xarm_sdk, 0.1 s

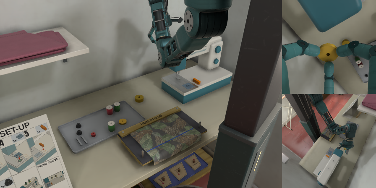R 463 -304 284, 1 -1 -100, -24 97 -1, 31, tips 0 -26 136, 20 12 137, -19 11 137. Base. Camera -260 671 771, 56 -62 -55, -75 -66 -2
arm.set_servo_cartesian([463.3, -303.7, 284.2, -179.4, 0.4, -166.0])
arm.set_gripper_position(179)
arm.move_thumb(0.0, -26.2, 136.2)
arm.move_index(20.3, 11.7, 136.7)
arm.move_middle(-19.0, 11.0, 137.2)
base.move(0.0, 0.0, 0.0)

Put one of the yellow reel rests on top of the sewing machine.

arm.set_servo_cartesian([445.5, -352.2, 307.4, -179.4, 0.4, -168.6])
arm.set_gripper_position(93)
arm.move_thumb(0.0, -22.0, 134.1)
arm.move_index(13.3, 8.7, 133.3)
arm.move_middle(-12.0, 8.0, 133.2)
base.move(0.1, 0.0, 0.0)
